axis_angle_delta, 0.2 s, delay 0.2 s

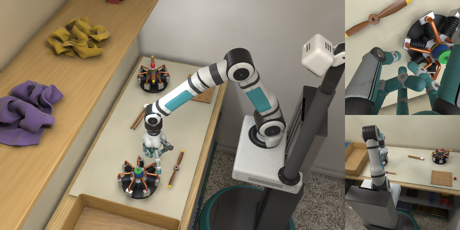R 527 176 155, -1 6 -100, 98 17 0, 20, tips 0 -18 146, 112 -36 129, 10 15 147, -11 15 146, 20 7 93. Base. Camera 173 1082 1487, 19 -64 -74, -96 -28 0

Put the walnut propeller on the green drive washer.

position: -8.5 -3.6 -7.3; rotation: -0.29 0.01 -0.96 10.9; gripper: 2.0; thumb: 0.0 -0.1 0.0; index: -0.1 0.1 0.0; middle: 0.0 0.0 0.0; ring: 0.0 0.0 0.0; little: 0.0 0.0 0.1
base: 0.0 0.0 0.0
